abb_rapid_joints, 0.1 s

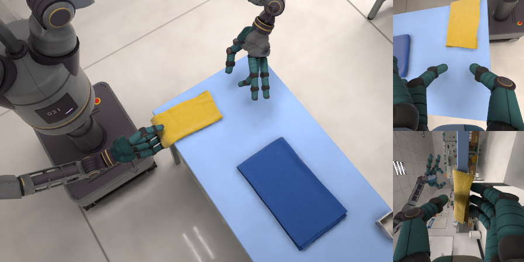R joints 48 116 29 93 41 30 -1, 415 324 775, 9 100 0, 1 0 -100, 61, tips 0 -45 232, 37 44 235, 0 44 234, -37 43 234. L joints 94 70 70 64 134 -84 138, 429 735 916, 14 -57 -81, -99 0 -17, 65, tips 0 48 232, 37 -164 206, 0 -45 235, -37 -164 206. Torso joints 213. Camera 1093 176 2396, -34 17 -93, 54 84 -5
T_ROB_R: MoveAbsJ [47.9,116.2,29.1,92.7,40.8,30.0,-1.4], vmax, fine, tool0;
T_ROB_R: g_MoveTo 61.0;
T_ROB_R: Set_thumb [0.0,-45.2,231.6];
T_ROB_R: Set_index [36.8,44.5,234.6];
T_ROB_R: Set_middle [0.0,44.1,234.4];
T_ROB_R: Set_ring [-36.8,43.4,234.5];
T_ROB_L: MoveAbsJ [93.7,69.8,69.5,63.9,134.5,-84.1,138.1], vmax, fine, tool0;
T_ROB_L: g_MoveTo 64.9;
T_ROB_L: Set_thumb [0.0,48.1,232.2];
T_ROB_L: Set_index [36.8,-163.7,206.4];
T_ROB_L: Set_middle [0.0,-45.1,234.5];
T_ROB_L: Set_ring [-36.8,-164.5,206.5];
Set_torso [213.0];

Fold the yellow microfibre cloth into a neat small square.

T_ROB_R: MoveAbsJ [48.2,115.6,28.7,93.1,40.7,30.6,-1.2], vmax, fine, tool0;
T_ROB_R: g_MoveTo 53.4;
T_ROB_R: Set_thumb [0.0,-41.2,231.6];
T_ROB_R: Set_index [36.9,40.5,234.5];
T_ROB_R: Set_middle [0.0,40.1,234.4];
T_ROB_R: Set_ring [-36.9,39.4,234.4];
T_ROB_L: g_MoveTo 64.7;
T_ROB_L: Set_thumb [0.0,47.7,232.1];
T_ROB_L: Set_index [36.9,-164.0,206.1];
T_ROB_L: Set_middle [0.0,-44.4,234.4];
T_ROB_L: Set_ring [-36.9,-165.0,205.4];
